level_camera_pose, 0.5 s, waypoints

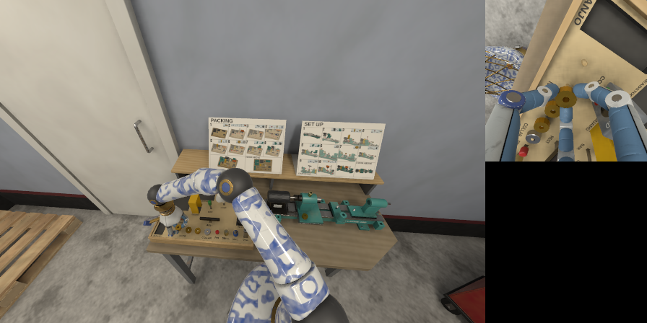R -302 734 356, 1 100 0, 7 0 100, 23, tips 0 -19 147, 17 9 146, -17 10 147. Base. Head 4 42. Camera 812, 0 67 74, 100 0 0
R425684339501600500507500600023t500500500i500500500m500500500 B500500500 E500500

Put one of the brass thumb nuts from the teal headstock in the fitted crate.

R424685339501600500507500600008t500508497i492495496m509495496
